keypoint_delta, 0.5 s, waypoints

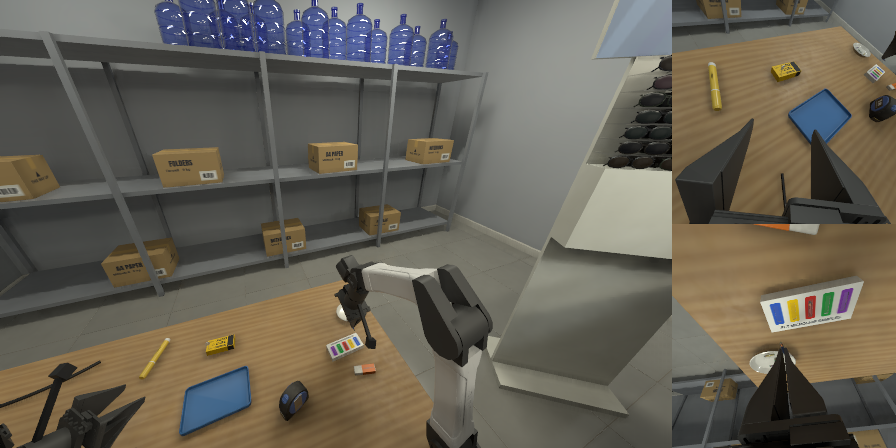R 56 619 518, -17 92 34, -90 0 -43, 3. L -464 564 285, 37 58 73, 92 -11 -38, 75. Camera 677, 0 43 90, 100 0 0

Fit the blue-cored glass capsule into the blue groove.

R509519479499503492507503496 L500500500
